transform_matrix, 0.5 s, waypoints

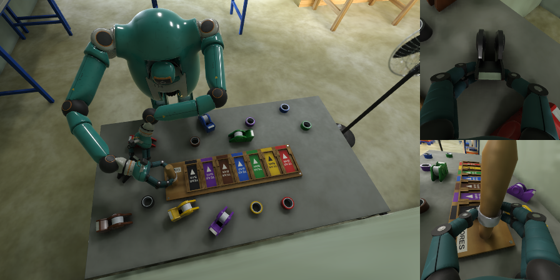R 622 -36 107, 25 90 -36, 97 -19 18, 37, tips 0 -29 145, 12 24 146, -12 26 147. L 486 -196 36, 47 -49 -73, -73 -69 0, 38, tips 0 27 145, 12 -28 146, -12 -28 146. Base. Camera 915 56 879, -49 12 -87, 19 98 3
right matrix: -0.091 0.965 0.245 0.622 0.393 -0.191 0.899 -0.036 0.915 0.178 -0.362 0.107; gripper: 0.037; thumb: 0.000 -0.029 0.145; index: 0.012 0.024 0.146; middle: -0.012 0.026 0.147
left matrix: 0.505 -0.725 0.468 0.486 -0.533 -0.689 -0.492 -0.196 0.679 -0.001 -0.734 0.036; gripper: 0.038; thumb: 0.000 0.027 0.145; index: 0.012 -0.028 0.146; middle: -0.012 -0.028 0.146
base: 0.000 0.000 0.000

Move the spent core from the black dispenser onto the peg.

right matrix: -0.052 0.971 0.234 0.622 0.512 -0.175 0.841 -0.035 0.857 0.163 -0.488 0.035; gripper: 0.040; thumb: 0.000 -0.031 0.145; index: 0.012 0.027 0.147; middle: -0.012 0.028 0.147
left matrix: 0.506 -0.726 0.466 0.485 -0.536 -0.688 -0.489 -0.195 0.676 -0.002 -0.737 0.032; gripper: 0.024; thumb: 0.000 0.004 0.137; index: 0.012 -0.008 0.140; middle: -0.012 -0.009 0.141
